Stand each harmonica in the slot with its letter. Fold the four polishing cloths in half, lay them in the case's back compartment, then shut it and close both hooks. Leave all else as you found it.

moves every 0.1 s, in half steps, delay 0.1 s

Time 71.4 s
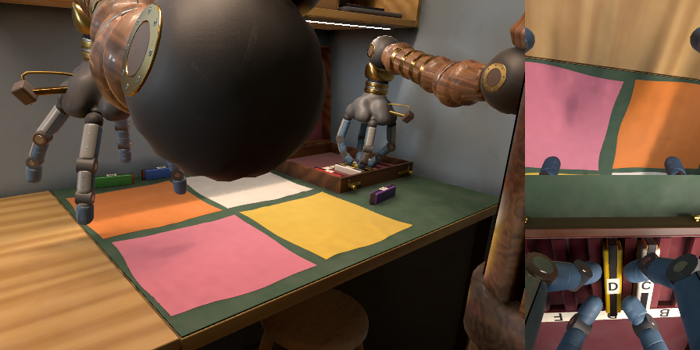C516 R570567528490599504401490511039t500471679i530500679m500529679r471500679e605507425 L443548408492599511401492493195t500610679i610500679m500390679r390500679e497503311

R502492498t500499500
R503488496t500499500i501500500
R505484493500502500500t500499500m500501500r499500500
R506480487500506498500m500501500r499500500
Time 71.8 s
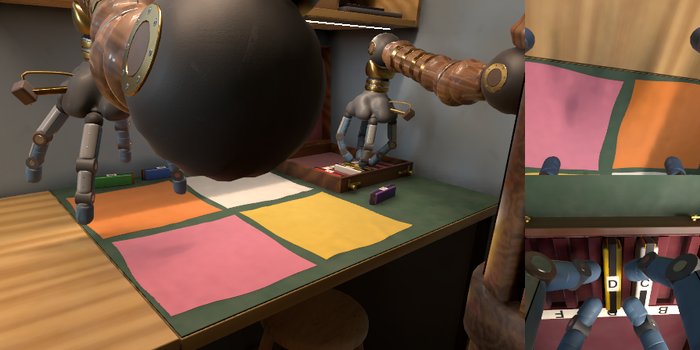C516 R570565527490599504401490511042t500469679i531500679m500531679r469500679e606507425 L443548408492599511401492493195t500610679i610500679m500390679r390500679e497503311

R510480477502512498500t500497500i502500500m500503500r497500500
R513486470504516499500t500499500m500502500r499500500
R516492460506522499500t500497500i504500500m500504500r496500500
R515492454506526499500t500499500i502500500m500501500r498500500
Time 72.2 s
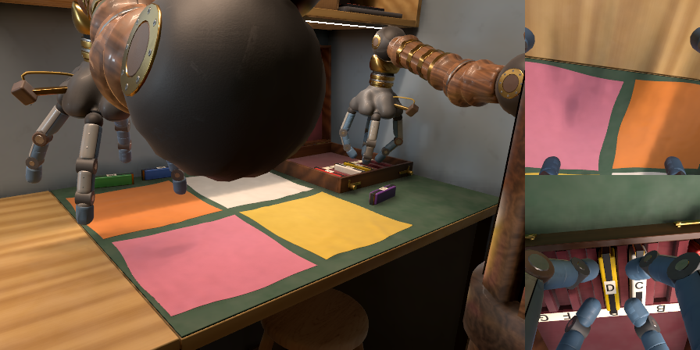C516 R572561522492599508403491521047t500467679i533500679m500533679r467500679e609508421 L443548408492599511401492493195t500610679i610500679m500390679r390500679e497503311

R513494453504528499500t500497500i504500500m500503500r496500500
R511498457502528498500
R508500463502530498500t500498500i502500500
R503498468500530498500
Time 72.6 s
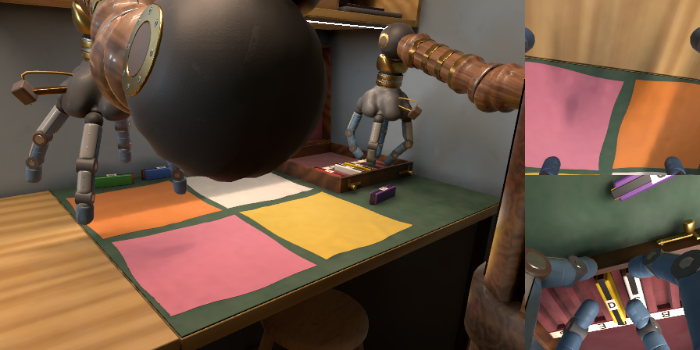C516 R575560513496599513410491542052t500464679i537500679m500536679r464500679e619510411 L443548408492599511401492493195t500610679i610500679m500390679r390500679e497503311

R500498472498530498500m500501500
R500500474498530498500
R500502474496528497500
R500500474496528497500
